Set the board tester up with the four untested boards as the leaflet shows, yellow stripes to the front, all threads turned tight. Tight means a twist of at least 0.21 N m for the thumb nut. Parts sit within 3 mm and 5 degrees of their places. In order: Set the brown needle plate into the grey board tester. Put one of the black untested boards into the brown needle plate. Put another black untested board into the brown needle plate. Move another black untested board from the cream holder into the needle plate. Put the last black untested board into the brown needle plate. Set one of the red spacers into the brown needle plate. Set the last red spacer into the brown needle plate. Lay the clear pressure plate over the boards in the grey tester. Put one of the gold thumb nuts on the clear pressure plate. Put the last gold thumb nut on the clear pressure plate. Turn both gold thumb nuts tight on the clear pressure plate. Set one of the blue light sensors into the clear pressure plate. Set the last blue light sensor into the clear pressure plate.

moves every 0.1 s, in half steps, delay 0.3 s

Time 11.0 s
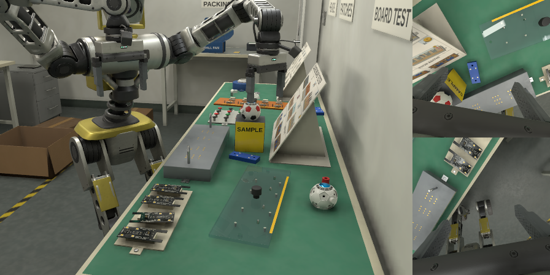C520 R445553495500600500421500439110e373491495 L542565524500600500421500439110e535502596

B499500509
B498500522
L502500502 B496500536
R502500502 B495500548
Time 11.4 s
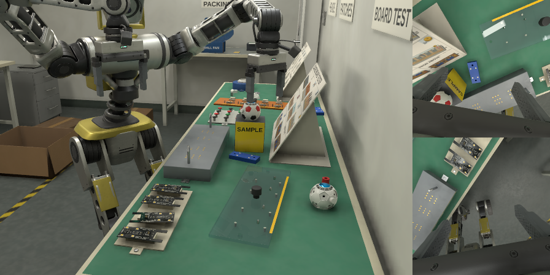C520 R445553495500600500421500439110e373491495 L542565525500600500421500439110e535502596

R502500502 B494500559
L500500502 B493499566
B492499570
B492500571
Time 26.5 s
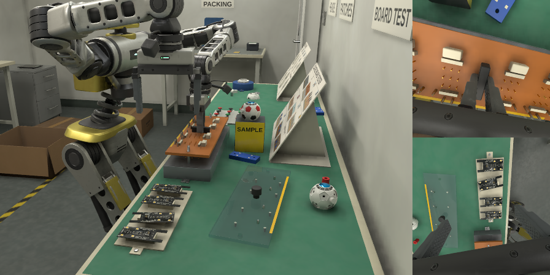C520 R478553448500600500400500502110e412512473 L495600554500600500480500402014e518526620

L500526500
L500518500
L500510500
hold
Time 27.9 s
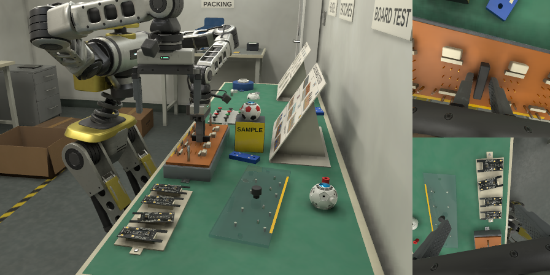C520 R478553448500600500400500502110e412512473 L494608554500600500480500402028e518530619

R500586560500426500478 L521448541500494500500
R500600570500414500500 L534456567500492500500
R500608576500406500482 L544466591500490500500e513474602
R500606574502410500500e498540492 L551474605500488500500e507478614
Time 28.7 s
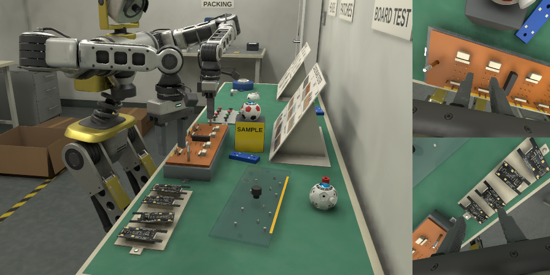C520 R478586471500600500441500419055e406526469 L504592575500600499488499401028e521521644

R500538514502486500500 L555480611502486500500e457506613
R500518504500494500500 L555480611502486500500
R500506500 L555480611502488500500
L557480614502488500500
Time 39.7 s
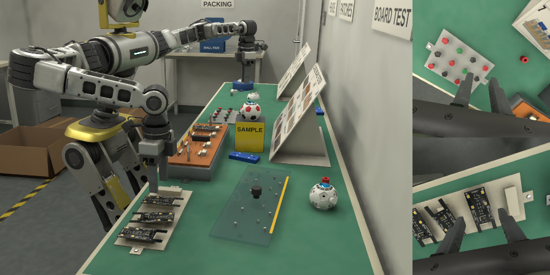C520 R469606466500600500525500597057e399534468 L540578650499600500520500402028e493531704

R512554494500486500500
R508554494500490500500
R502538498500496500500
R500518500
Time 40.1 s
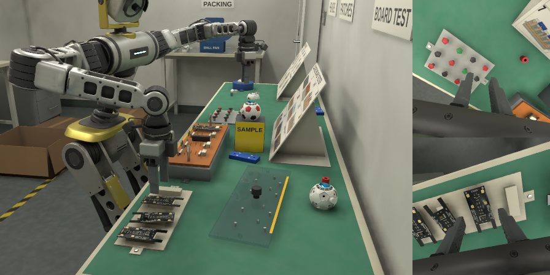C520 R470608466500600500523500597057e401534468 L540578650500600500520500402028e494531704

R500506500
hold
R500500500500500500479
hold
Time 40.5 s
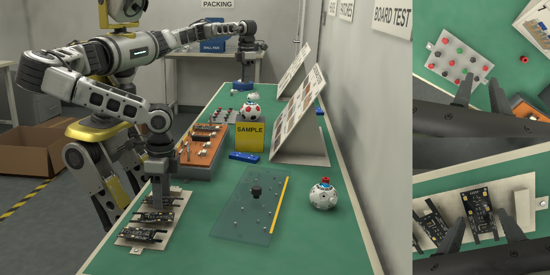C520 R471617465500600500519500598057e404536468 L540578650500600500520500402028e494531704

hold
hold
hold
R500498500500500500493
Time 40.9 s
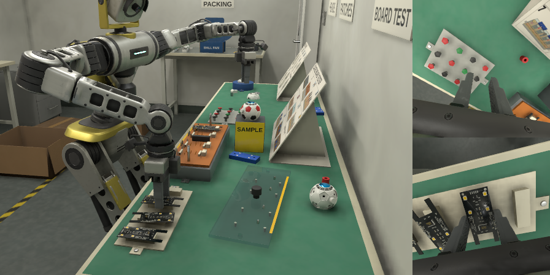C520 R471617465500600500519500598042e404536468 L540578650500600500520500402028e494531704

R500498500500500500504
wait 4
R502480508
R504460518
R507448534
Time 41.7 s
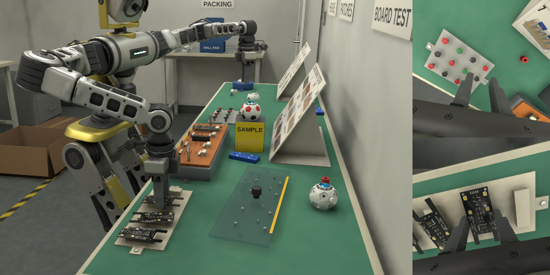C520 R471617465500600500519500598042e404536468 L540578650499600500520500402028e494531704

R513442548
R520434569
R524428589
R527432599
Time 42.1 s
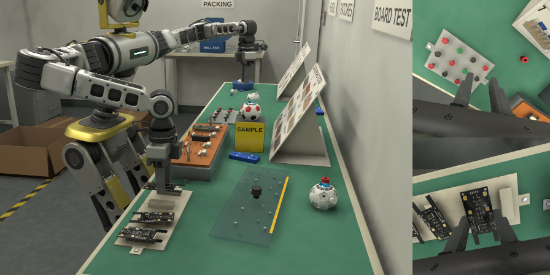C520 R472608471500600499519501598042e403534468 L540578650500600500520500402028e494531704

R527442603
R529458607e564462512
R531472611e572462516
R529486607e577468522
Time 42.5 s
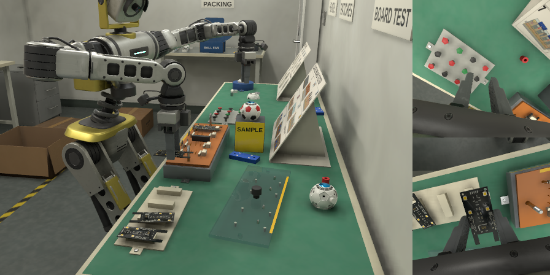C520 R478593490500600499519501598042e408530468 L540578650500600500520500402028e494531704

R527498603
R529502607
R531506615
R533516619e599488555
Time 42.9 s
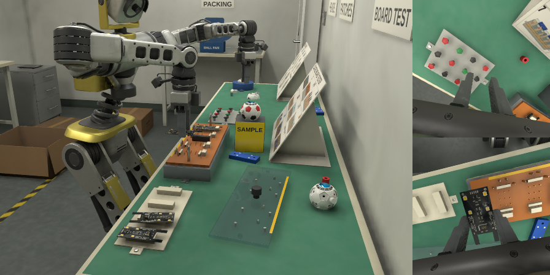C520 R484587514500600499519501598042e424522472 L540578650499600500520500402028e494531704

R531526617502502498500e596490566
R531536613
R529542607
R524542589
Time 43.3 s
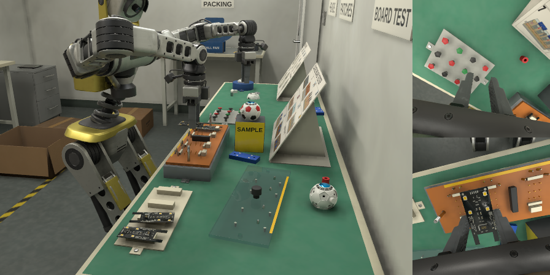C520 R491590540500600499519501598042e445518483 L540578650500600500520500402028e494531704

R520536567
R513530542
R507526526
R504514512
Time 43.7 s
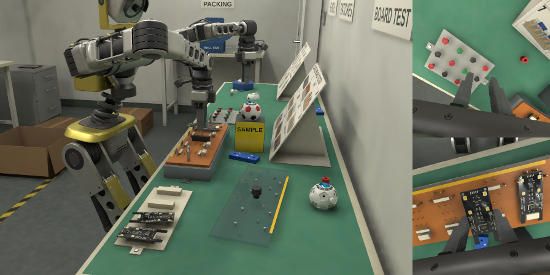C520 R496599561500600500519500598042e464521499 L540578650500600500520500402028e494531704

R502504504
hold
hold
R500500498
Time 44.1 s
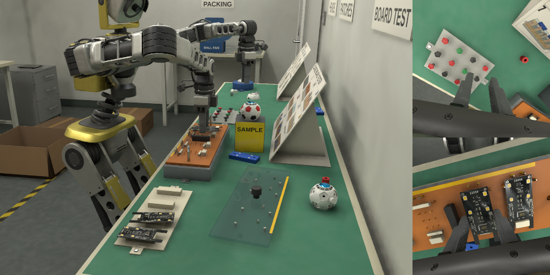C520 R497603567500600500519500598042e469524505 L540578650500600500520500402028e494531704

R500504498
R500508498
R500510500
R498510500
R498510500
R500510500
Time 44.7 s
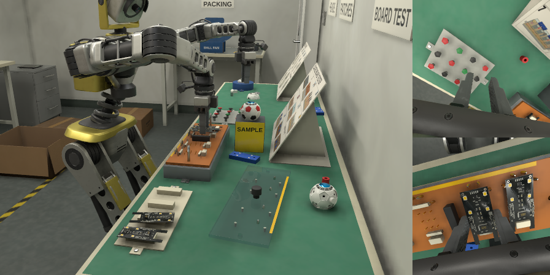C520 R498604566500600500519500598042e469524505 L540578650499600500520500402028e494531704

R500510500
R500510500
hold
hold
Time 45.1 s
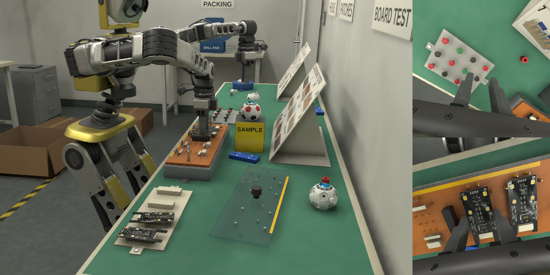C520 R497606566500600500520500598042e469526505 L540578650499600500520500402028e494531704

hold
R500500500500500500510
R500500500500500500509
hold
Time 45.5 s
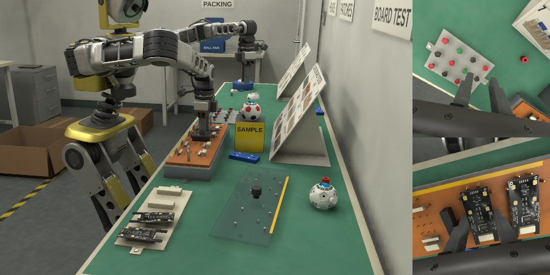C520 R497607566500600500519500598042e470526505 L540578650500600500520500402028e494531704

hold
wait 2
R500480498
R498458494
R495448478
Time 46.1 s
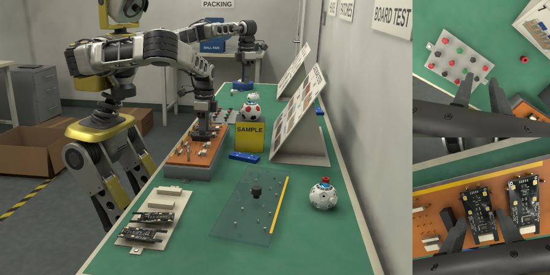C520 R497607566500600500520500598051e470526505 L540578650499600500520500402028e494531704

R487448456500498500503
R480458425500496500500
R475472401500496502500e428482426
R469480387500496502500
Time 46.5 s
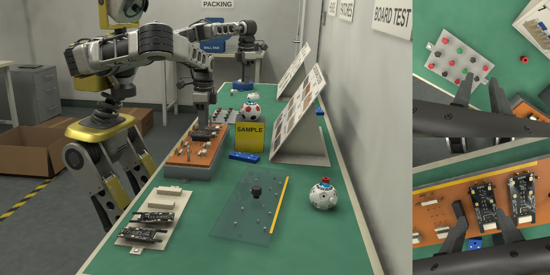C520 R496597561500600500519500598053e465521500 L540578650499600500520500402028e494531704

R467484383500494500500
R467490379498494500500
R467492379498494500503
R467496379
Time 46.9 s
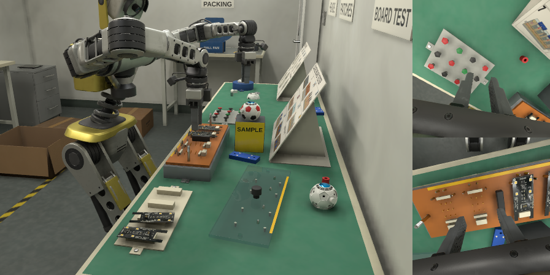C520 R491592541500600500516500599054e452519487 L540578650499600500520500402028e494531704

R467498379500496502500e403520465
R467500377500494502500e407520476
R467500379498494500500e410524482
R467504379498494500500e420528488
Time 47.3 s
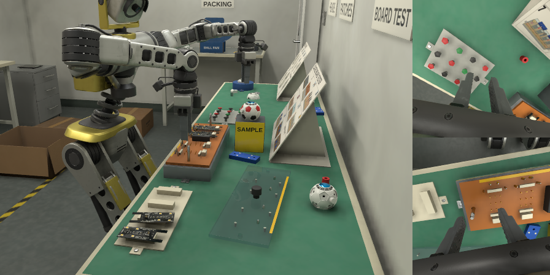C520 R484591514501600500512500599057e428523473 L540578650499600500520500402028e493531704

R469508379e434524494
R467516381500496502500
R469522381498494500500
R469528383498494500500
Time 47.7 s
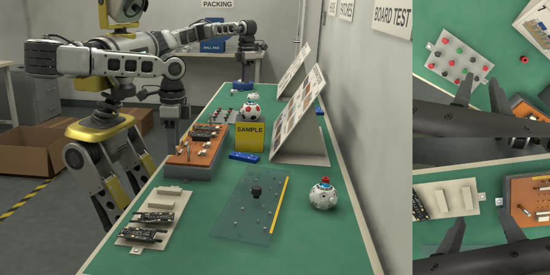C520 R476591487500600500508500600057e409528469 L540578650500600500520500402028e494531704

R469530387500494500500
R474534403
R482538424498496500500
R489536454
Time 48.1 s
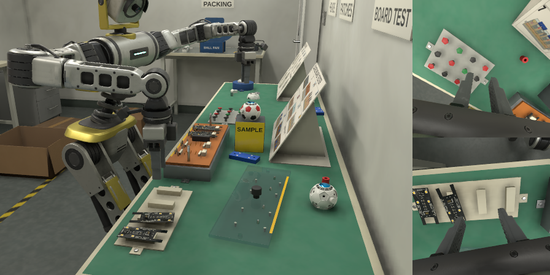C520 R469597461500600501504499600057e399533468 L540578650499600500520500402028e494531704

R495528478
R498516492
hold
hold
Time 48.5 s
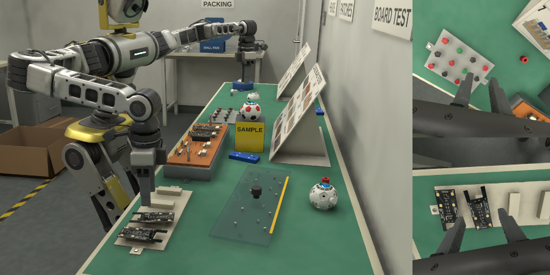C520 R466604446500600501502499600057e398536468 L540578650500600500520500402028e494531704

hold
R510528498e518498498
R516554498e532500497
R510554500
R502538500
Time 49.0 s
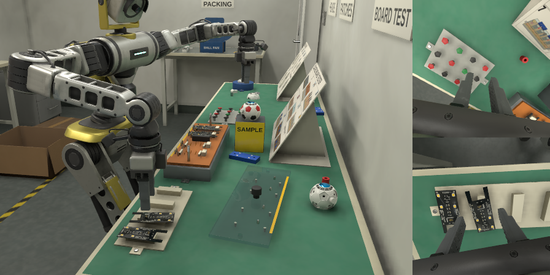C520 R465606446500600500502500600057e399536468 L540578650500600500520500402028e494531704

R500520500
hold
hold
R500498500500500500479
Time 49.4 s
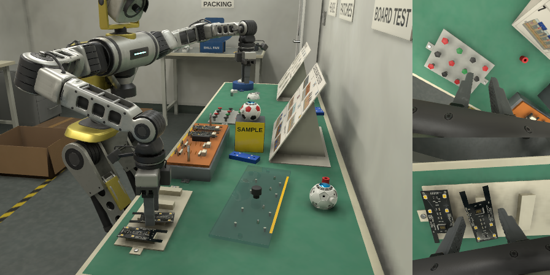C520 R468616445500600500502500600057e404537468 L540578650500600500520500402028e494531704

hold
hold
hold
R500500500500500500493
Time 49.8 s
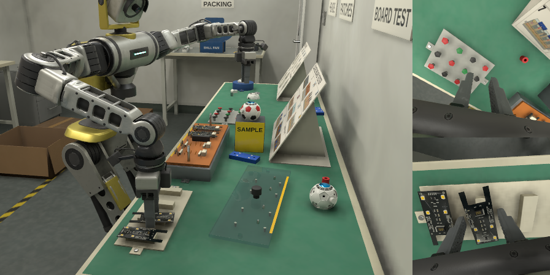C520 R468617445500600500502500600042e404537468 L540578650500600500520500402028e494531704

R500500500500500500504
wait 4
R502478506500492500500
R504454516500482500500
R507436532500466500500
R513424546500450500500
R517422556500442500500
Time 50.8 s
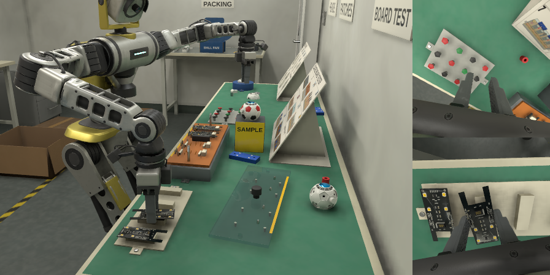C520 R468613446500600500497500600042e403537468 L540578650499600500520500402028e494531704

R516426560500436500500
R518424568502426502500e506474502
R520420577502420502500
R522428585500418500500
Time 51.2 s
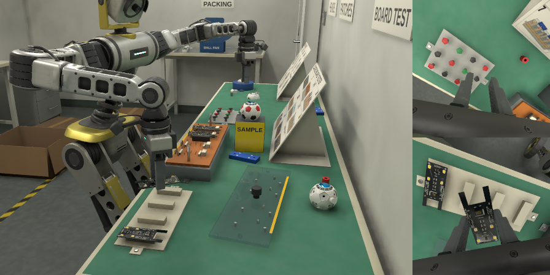C520 R471595459501600499454501589042e400533468 L540578650499600500520500402028e494531704

R524446589500418500500
R524468589502424502500
R524484591502430502500
R527494601502428500500e552474507
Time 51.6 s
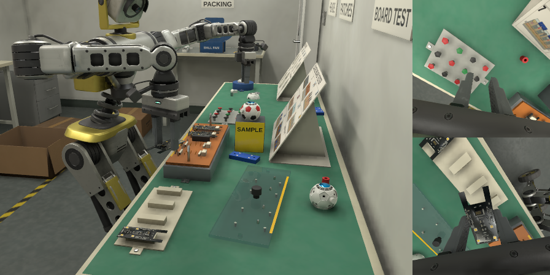C520 R475581475500600499414501551042e402529469 L540578650499600500520500402028e494531704

R529500609502422500500
R529508611502418500500
R529522609502418500500
R527538603502418498500e577492522
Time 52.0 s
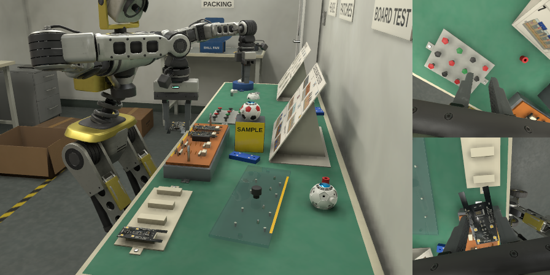C520 R481578499500600499401499488042e416522470 L540578650500600500520500402028e494531704

R527550599502418498500
R526562593500418500500
R524568587500422500500
R518562572502436500500
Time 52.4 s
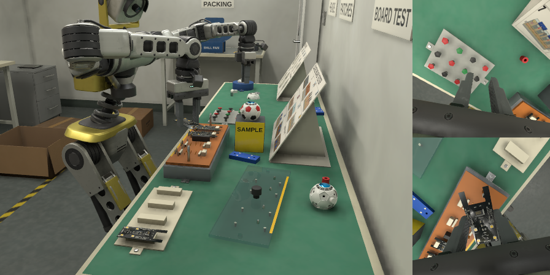C520 R487584520500600500422500437042e429521474 L540578650500600500520500402028e494531704

R515552554502450500500
R509540536500466498500
R505532524500478498500e524508517
R504518512
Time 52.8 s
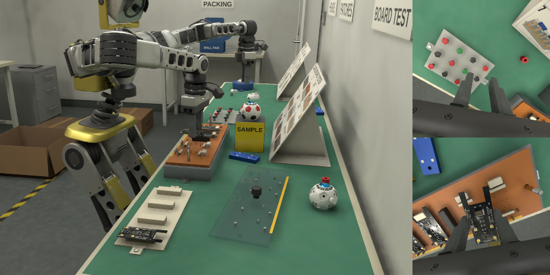C520 R491598538499600500466500406042e447525481 L540578650500600500520500402028e494531704

hold
R500498498500500500500
hold
hold
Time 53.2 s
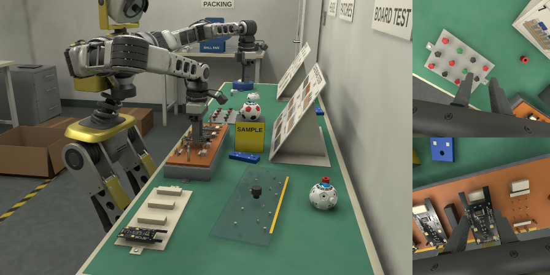C520 R492603542500600500480500402042e453528485 L540578650499600500520500402028e494531704

hold
R500504500
R500510500
R500512500
R500510500
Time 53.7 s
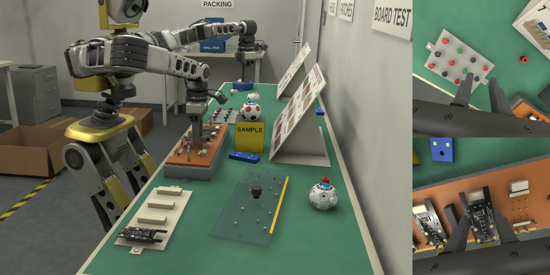C520 R492603542500600500480500402042e453528485 L540578650500600500520500402028e494531704

R500510500
R500510500
R500510500
R500508500
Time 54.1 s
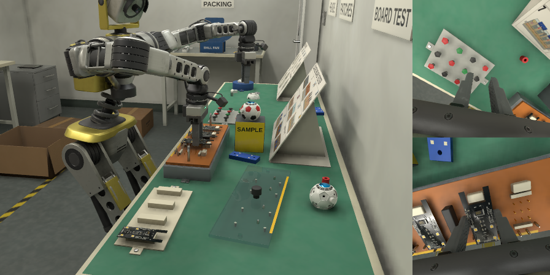C520 R492606542500600500480500402042e453529485 L540578650500600500520500402028e494531704

R500504500
R500502500
hold
hold
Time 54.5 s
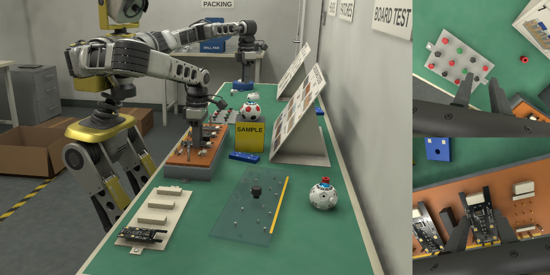C520 R492607542500600500480500402042e454530485 L540578650500600500520500402028e494531704

R500502500500500502510
R500502500500500502509
R500502500500500500500
hold
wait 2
